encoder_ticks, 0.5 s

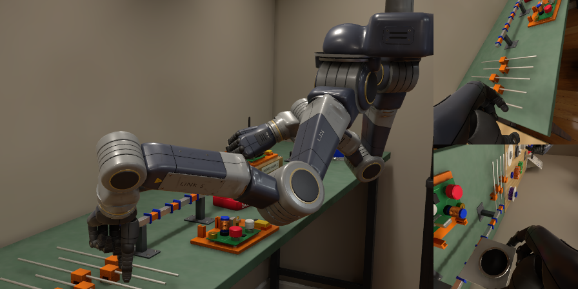R joints 42 28 -91 123 3 -61 -40, 436 24 187, 83 -6 -56, 7 100 0, 50, tips 16 2 124, 15 90 126, 6 45 63, -10 43 56, -22 42 50. L joints 84 61 -36 49 69 -107 -92, 331 612 136, 0 0 -100, -71 71 0, 23, tips 16 -20 125, 16 -74 126, 6 -43 74, -10 -41 66, -21 -39 59. Torso joints 623. Base. Camera -263 1386 533, 47 -86 -19, -88 -48 1
2521,2362,1010,3451,2082,1351,1598,50,16,2,124,15,90,126,6,45,63,-10,43,56,-22,42,50,3005,2739,1640,2610,2838,827,1002,23,16,-20,125,16,-74,126,6,-43,74,-10,-41,66,-21,-39,59,623,0,0,2048

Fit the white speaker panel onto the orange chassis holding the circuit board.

2411,2301,1036,3267,1964,1486,1653,35,17,33,121,17,60,123,6,45,63,-11,44,55,-22,42,50,3006,2738,1640,2615,2838,827,1004,23,15,-20,124,16,-73,126,6,-43,74,-10,-41,65,-21,-39,59,623,0,0,2048
